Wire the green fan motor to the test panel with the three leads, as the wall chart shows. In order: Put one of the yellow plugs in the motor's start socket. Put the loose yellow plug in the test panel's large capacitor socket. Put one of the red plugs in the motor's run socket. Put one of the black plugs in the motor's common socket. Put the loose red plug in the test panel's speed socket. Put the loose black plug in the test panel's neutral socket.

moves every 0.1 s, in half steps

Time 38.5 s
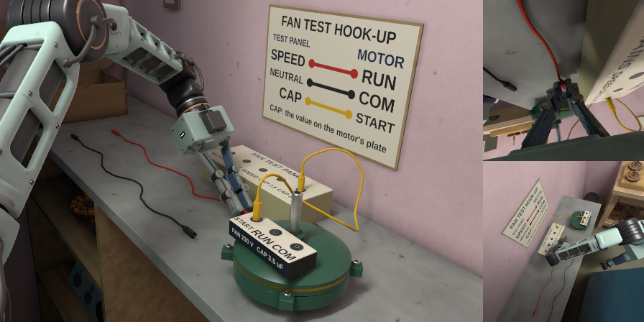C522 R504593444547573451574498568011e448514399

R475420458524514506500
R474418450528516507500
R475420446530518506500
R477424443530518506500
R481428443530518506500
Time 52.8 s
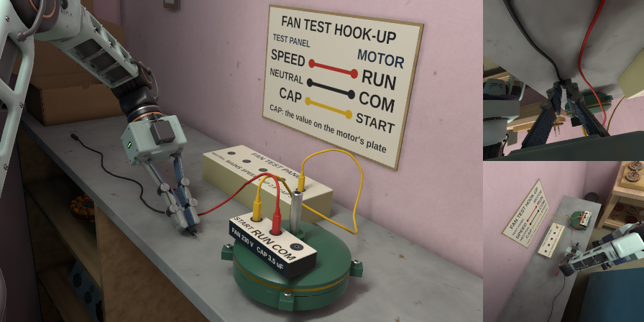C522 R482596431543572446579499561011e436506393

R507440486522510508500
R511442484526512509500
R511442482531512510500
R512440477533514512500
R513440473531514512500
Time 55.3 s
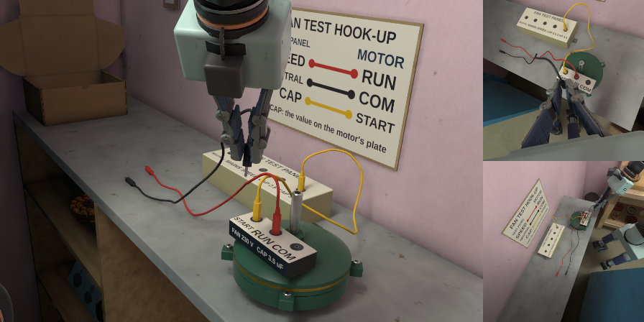C522 R506545383511585551597501477011e434486285

R544544475519528492500
R548558484518528490500
R548566497516522491500
R545568503515518491500
R534556508509512492500
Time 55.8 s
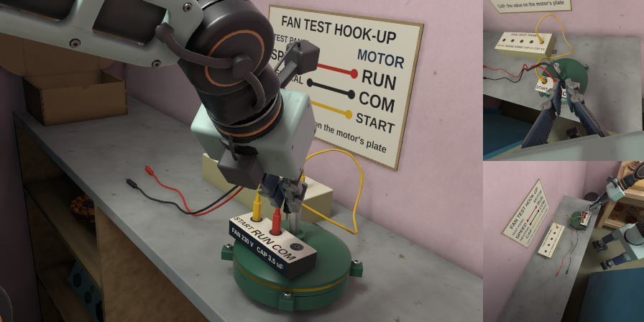C522 R518559379529574561590501456011e432489281

R522536506503508495500
R511518504
R504508501
hold
hold
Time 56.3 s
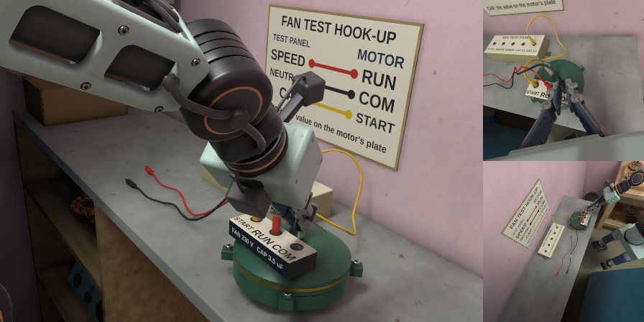C522 R522566380534571561588500452011e435488283

R498506502
R496512503
R496514503
R498512500
R500512500
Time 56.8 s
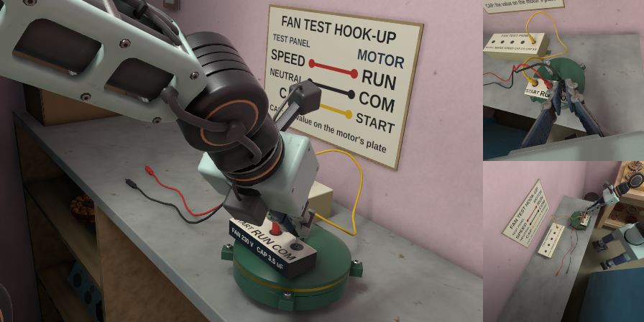C522 R521568381534571562588500452011e436487283

R502510500
R500508500
R498508500
hold
R500504500
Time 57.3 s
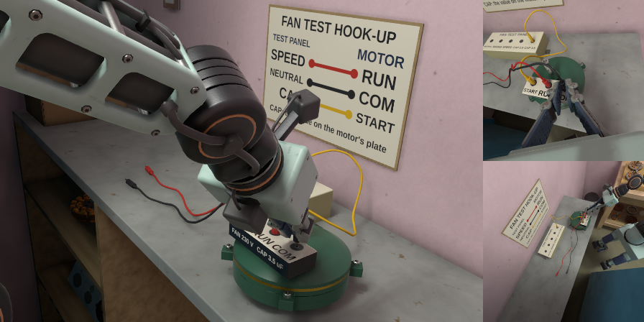C522 R522570381534571562587500452011e437488283

hold
hold
R498510500498500502500
R498516500
R498518498497500505500
R496518499
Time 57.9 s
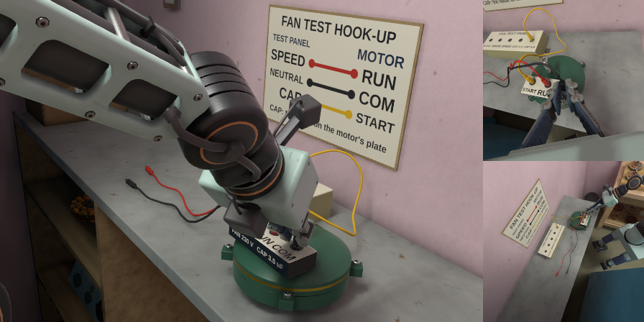C522 R522571381534571562587501452011e438487283

R496520499
R496520499495500505500
R496518499
R496520499
hold
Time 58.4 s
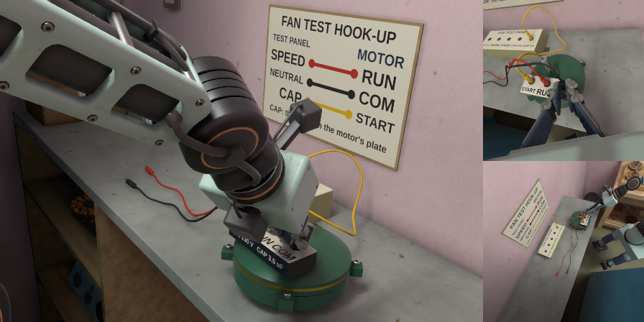C522 R522572381534571562587501451011e439487284

hold
R496514501496498503500
R498508500498498500500
R498506500498500498500
R498502502500500498500
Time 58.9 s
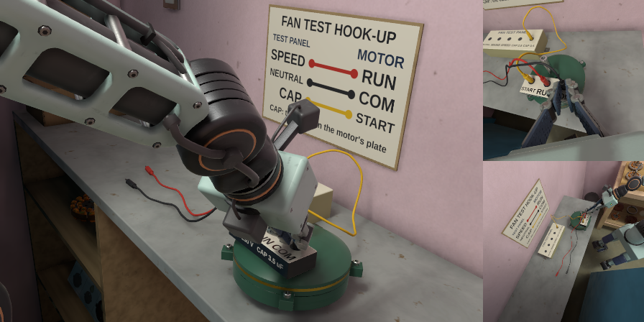C522 R521572381534571562588500452011e438488283

R500500502500500500500
R500498502
hold
hold
R500498500502500500512
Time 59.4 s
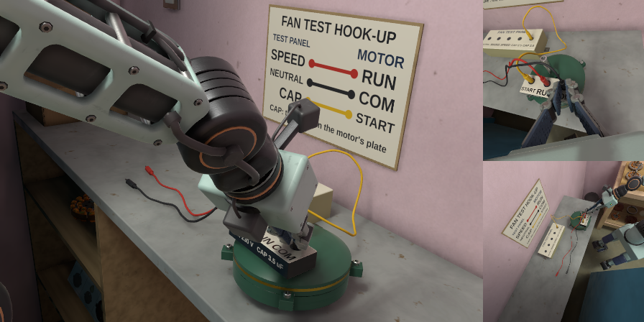C522 R522572381534571561588500452011e438487283

hold
hold
hold
hold
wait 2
Re507504493
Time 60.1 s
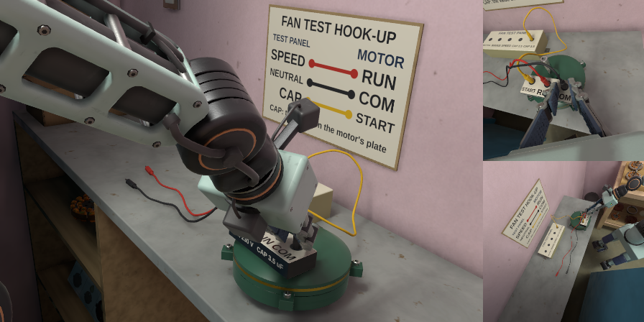C522 R522572381534571562588500452023e438488283

Re509508486
R497492495
R488476480e473516475
R480466471498502502500e454518474
R474466472499508506500
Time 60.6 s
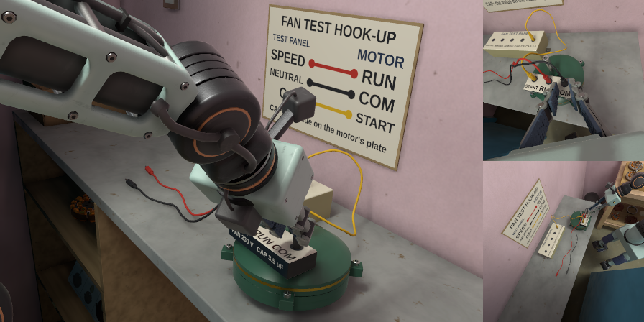C522 R519568377534571562587500451023e434491277

R471478485500514510500
R469488496501520514500
R468496504502524518500
R466500513502528520500
R465502517502530520500
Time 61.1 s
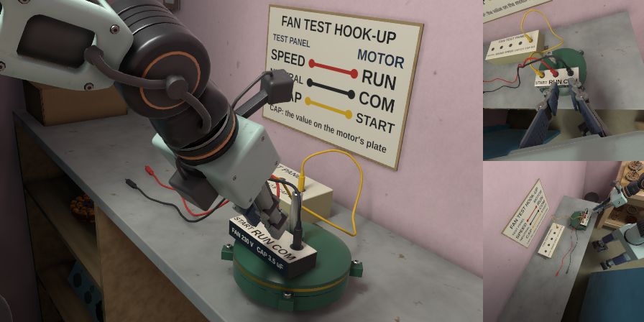C522 R511565376536575555575512435023e420490283

R465504521502530522500
R466502525504528522500
R467502529504528522500
R472504526503524518500e494492522
R487502515e503496505
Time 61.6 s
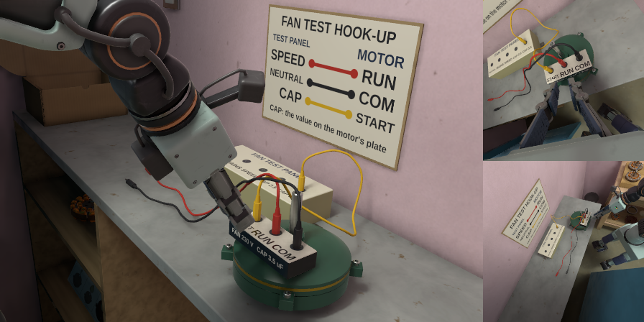C522 R502566382535581547551525418023e414487292

R496502503503502504500
hold
hold
R500498500e505500495
Re517502480
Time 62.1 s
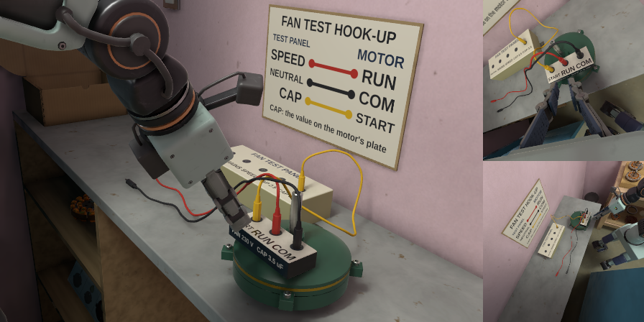C522 R502566383535581547550527418023e415487292

Re529506470
Re534508465
Re536510464
Re537510468
R500502500e539510468
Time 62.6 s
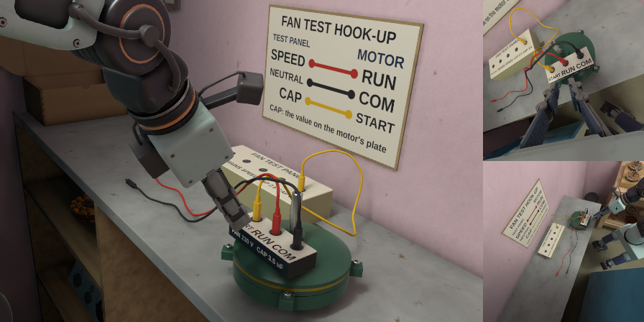C522 R502566383534581548550527418023e424489283

R498502502498502500500e536508475
R487502517500512508500e519496504
R474504534503524518500e505482534
R469506541504528522500e497474545
R470506543506528521500e499474547
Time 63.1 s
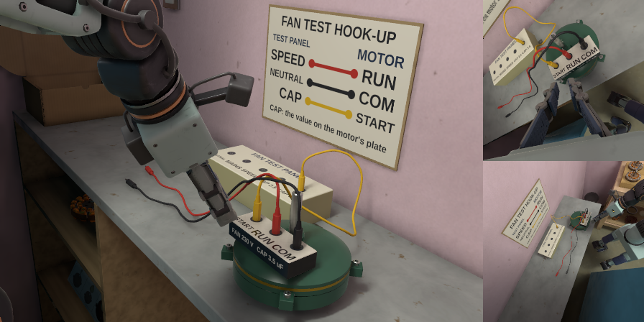C522 R497566389533584544535532412023e428487286

R470508547506528521500e509476545
R469508551506526521500e524480540
R470508555506526521500e536482538
R470508557509528523500e540482539
R470510563509528523500e541482545
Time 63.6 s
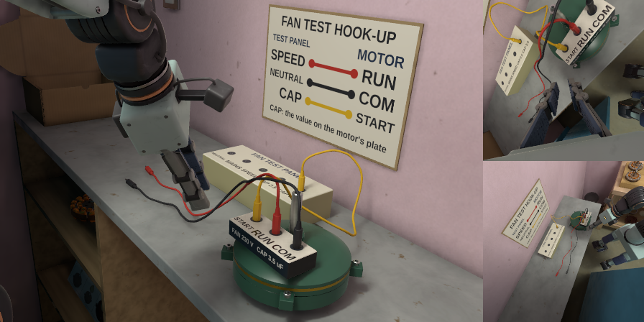C522 R489569402526587541504541409023e435481298

R470512567509526523500e533482553
R469512571511526524500e526484560
R472512573511526524521e520486561
R472512575511524526500e521490565
R472514577511522526500e517492566
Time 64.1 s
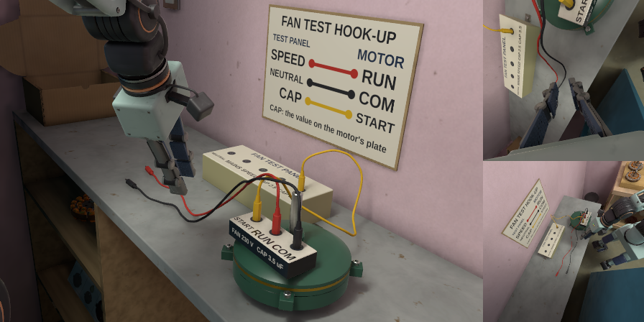C522 R481572421516589543472546415031e442477315

R474512574511522524500
R474512576509520525500
R475514578509520527500
R474516585512520528500
R474516585512518528500
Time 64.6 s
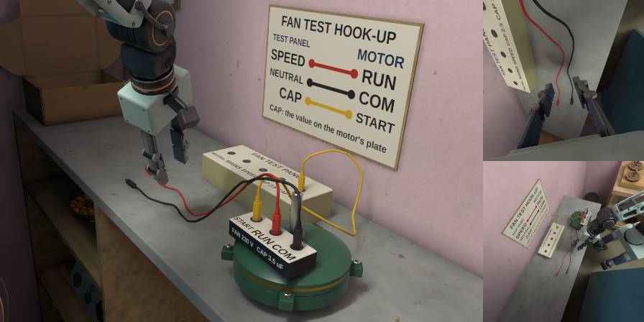C522 R474575440505588547447542426044e444477335

R476518584512518528500
R477518582510516529500
R477516580510514531500
R479516580511514533500
R483518577511514533500
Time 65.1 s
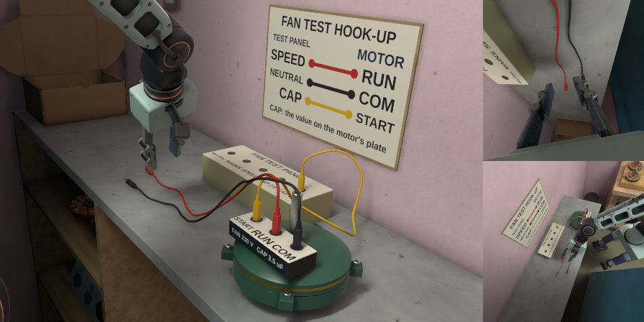C522 R467581465487583555425528441044e446481355

R483518567509512533500
R485516558506510531500
R488514553506510531500
R487516549506508531500
R489514537505506524500
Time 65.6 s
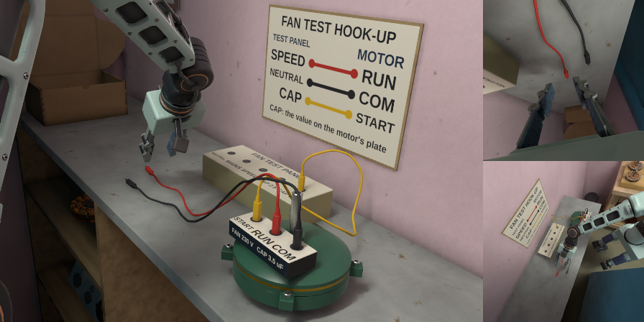C522 R463585480471575560414508449044e452489370

R492510524503504516500
R494504511502502508500
hold
hold
hold
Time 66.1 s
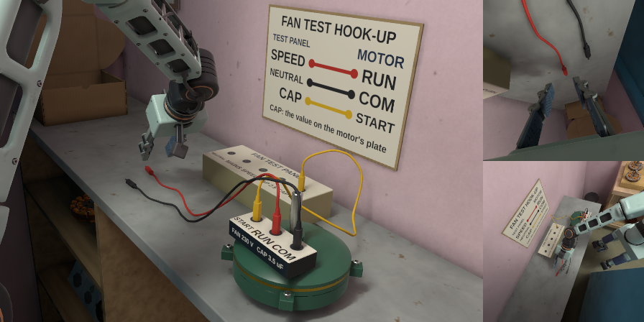C522 R461587484465571562413500451044e454491374

R491518508500500500486
R481534516500498500500
R478542521
R481538518500498500500
R488536513
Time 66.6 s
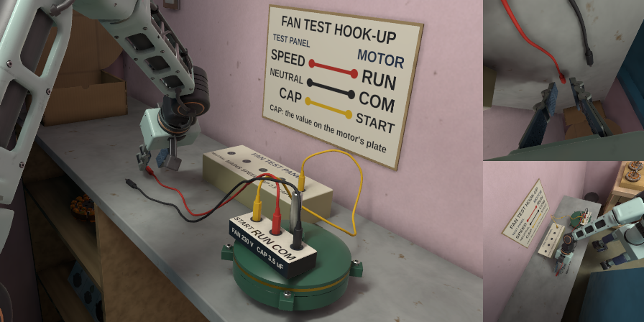C522 R457596488464571561413500450030e455495379

R493530507
R496520503
R500510500
R500510500
hold
hold
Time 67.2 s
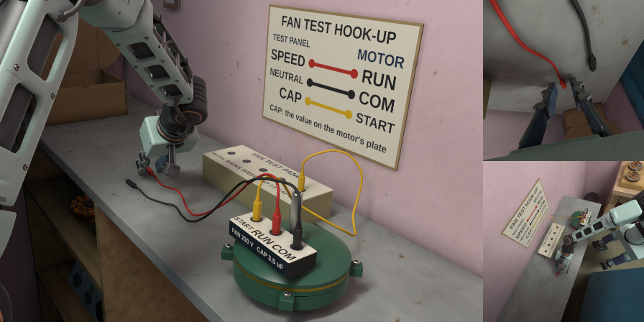C522 R456598489464570562413500450030e456496381

R500508500498500498490
R500508500498500498490
R500510500500500498490
R504508501500500498480
hold
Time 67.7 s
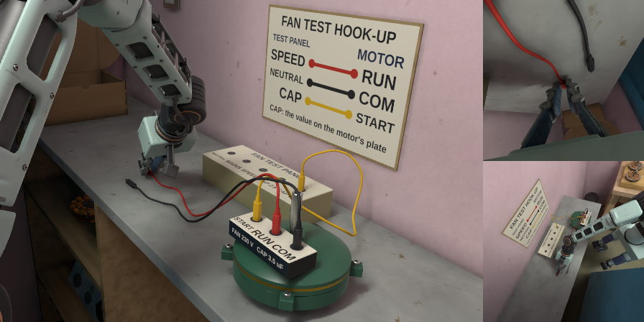C522 R455599489464570561414500449012e456496381

hold
hold
hold
R506496501
R508478500497498495500
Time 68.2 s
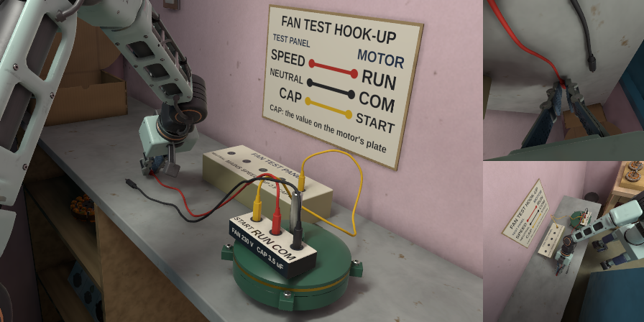C522 R456598489465571561414500450011e456496381

R508462498496492489500
R511456494492486481500
R519460492491484475500
R523466491491482473500
R524468487491482473500
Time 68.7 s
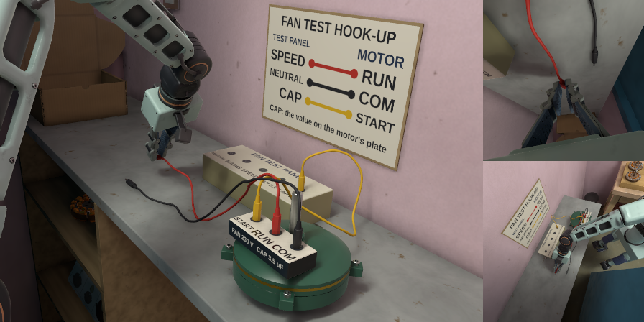C522 R461588487472581551423513437011e450494378

R527466484488482472500
R531466484488480470500
R533468483488480470500
R533472481488480472500
R533472481488480472500
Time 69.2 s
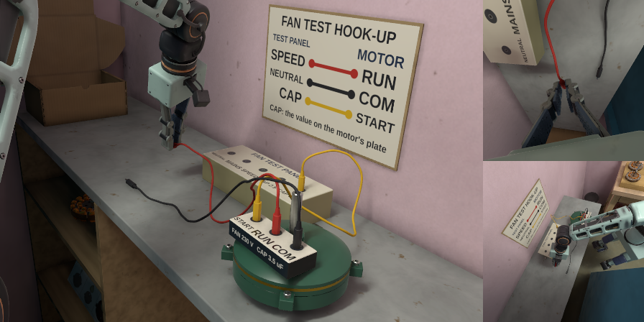C522 R469579483488592538441524423011e446493378

R535474481490482471500
R537476479490482471500
R540476476488480470500
R542476477488480470500
R542478477488480470500
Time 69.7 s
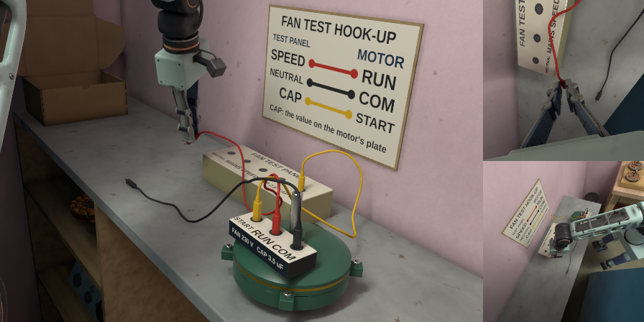C522 R480573477507596529464529411011e443492377

R542480477488480470500
R540484478488478470500
R541488480488480470500
R543490479488480470500
R539492482490482471500
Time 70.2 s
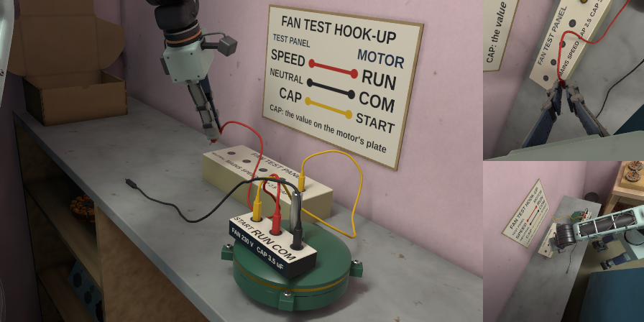C522 R492569471529593522490526404011e440491375

R540496484490482471500
R540500484488480472500
R540502486488480470500
R538504486490482469500
R535508491490480471500
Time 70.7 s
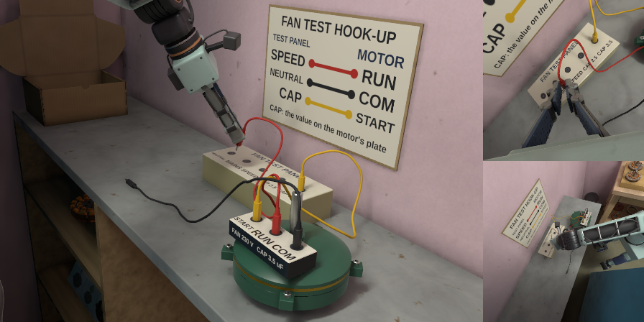C522 R502569467550584521514516402011e436490374

R533510493488482472500
R534516495488482472500
R533522500490482471500
R531522502491484475500
R523520504495488483500
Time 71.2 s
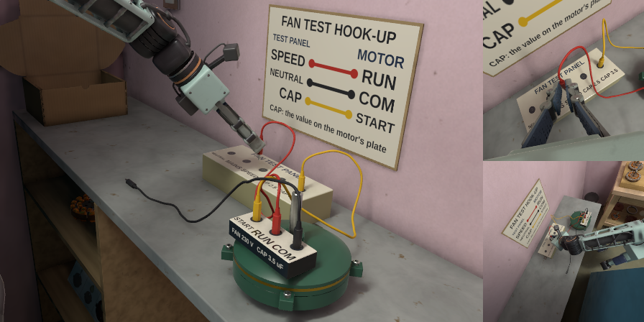C522 R511574467565572523532502405011e431492376

R515512501496494491500
hold
hold
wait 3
R502502500
hold
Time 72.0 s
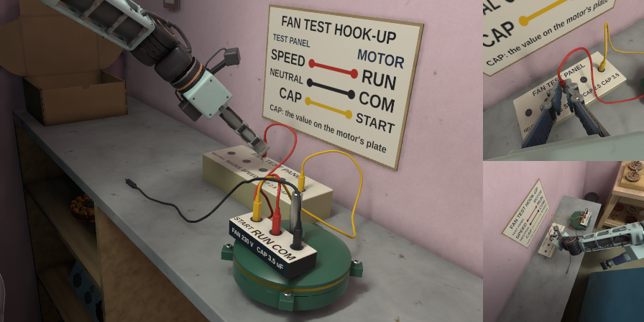C522 R512575467566571524534500406011e430493377

R502500500
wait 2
R498510502
R499518504
R500520502
R500514500
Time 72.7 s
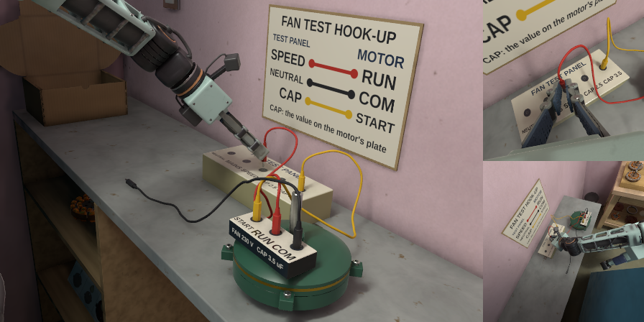C522 R512578468566571523534500406011e430494379

R500510500
R500508500
R500508500
R500508500
hold
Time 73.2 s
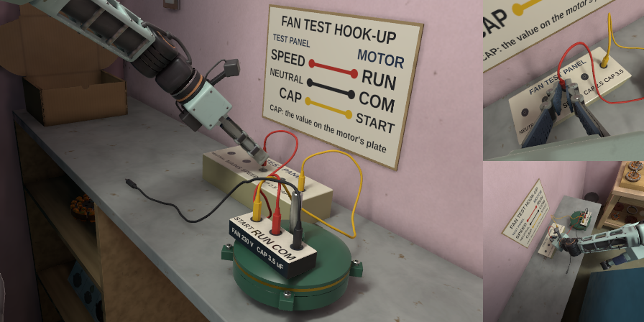C522 R512580468567571524534500406011e430495380

hold
hold
R500512498
R500518498498500502500
R498522498496500503500
R498522498
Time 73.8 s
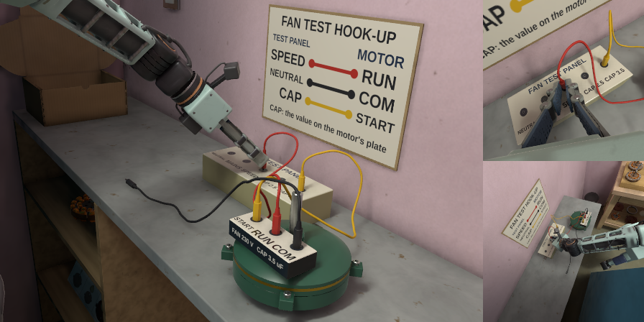C522 R512582468567571524534500406011e429495380

R497526496496500503500
R497528496
R499524496495500503500
R499526496
hold
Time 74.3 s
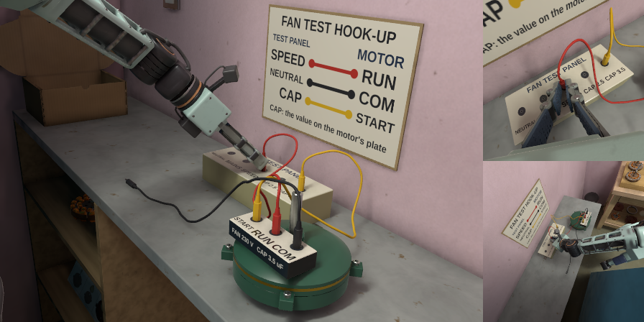C522 R512583468567570524534499406011e429496381

hold
R500518498497500505500
R500512500499500504500
R500506500
R500504500500502502500
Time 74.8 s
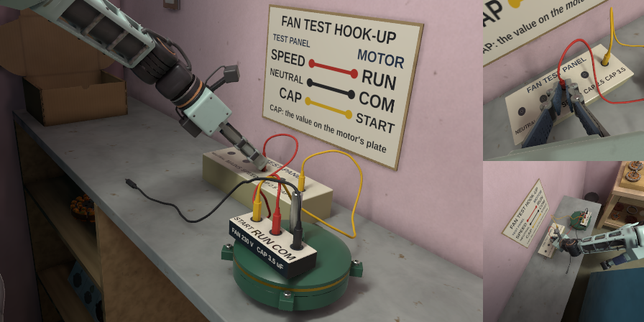C522 R512583468566571524534499406011e429496381

R500500500
R500498500500500500500
hold
hold
R500498500500500500512
hold
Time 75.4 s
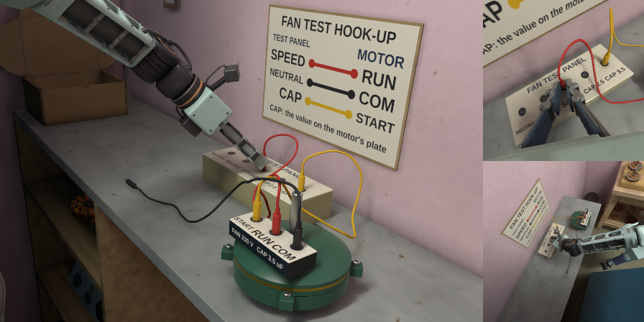C522 R512583468566571524534500406018e429495381

hold
hold
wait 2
R485484495
R469468490
R465464489503502505500
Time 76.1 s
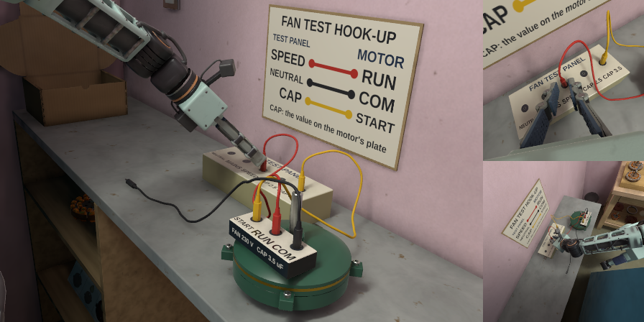C522 R509579467566571524534500406023e428493378

R470474492506504511500
R476484494509506516500
R481490498512508522500
R487496496514512528500
R487500498514512530500
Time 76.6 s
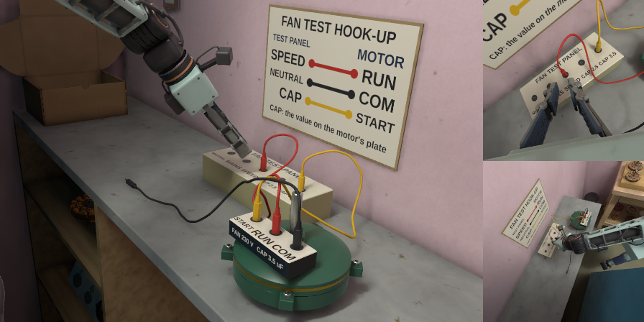C522 R503575465555579527526514405023e433488371

R484500499516510531500
R482500500516510531500
R481500498514510530500
R482502500514510530500
R480502500514510530500
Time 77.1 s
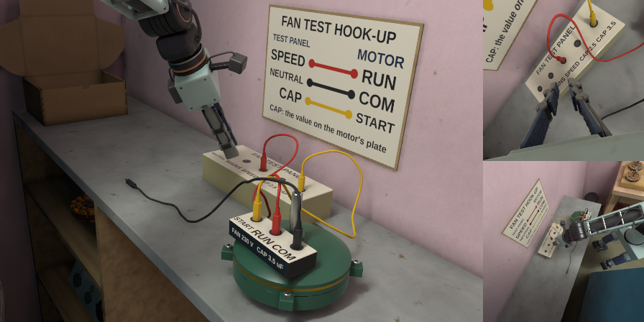C522 R498575465537587533512531406023e440485365

R479502498512508530500
R475504499512508532500
R473504499513510534500
R472506501512510532500
R470506502512510532500
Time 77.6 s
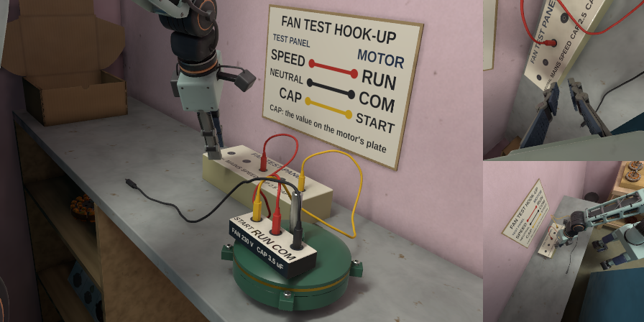C522 R491576465512590542490543410023e446483361

R469506500511508533500
R469506500508508531500
R470508502508508529500
R466508503506508531521
R464510501507510533500
